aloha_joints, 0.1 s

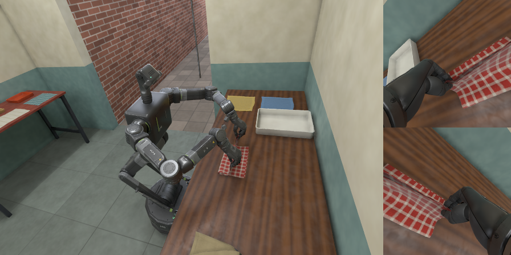R joints 79 33 -71 95 56 -85 58, 553 -114 106, -17 5 -98, 99 1 -17, 0, tips 19 40 124, 22 55 126, 3 53 126, -13 48 122, -28 49 109. L joints 82 34 -76 95 58 -82 61, 551 117 106, -17 -5 -98, -99 0 17, 0, tips 16 -41 124, 22 -53 127, 4 -49 125, -13 -47 122, -28 -49 109. Torso joints 253. Base. Camera 709 -959 986, -33 74 -58, 94 31 -13
[1.438, 0.594, -1.328, 1.663, 1.021, -1.427, 1.058, 0.00, 0.016, -0.041, 0.124, 0.022, -0.053, 0.127, 0.004, -0.049, 0.125, -0.013, -0.047, 0.122, -0.028, -0.049, 0.109, 1.377, 0.567, -1.238, 1.653, 0.975, -1.476, 1.021, 0.00, 0.019, 0.040, 0.124, 0.022, 0.055, 0.126, 0.003, 0.053, 0.126, -0.013, 0.048, 0.122, -0.028, 0.049, 0.109, 0.253, 0.000, 0.000, 0.000]

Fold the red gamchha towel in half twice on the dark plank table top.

[1.438, 0.594, -1.328, 1.662, 1.021, -1.428, 1.058, 0.00, 0.020, -0.073, 0.107, 0.019, -0.029, 0.115, 0.005, -0.041, 0.120, -0.013, -0.047, 0.122, -0.028, -0.049, 0.109, 1.377, 0.567, -1.238, 1.652, 0.976, -1.476, 1.020, 0.00, 0.020, 0.073, 0.106, 0.019, 0.034, 0.117, 0.005, 0.041, 0.120, -0.012, 0.048, 0.122, -0.028, 0.049, 0.109, 0.253, 0.000, 0.000, 0.000]
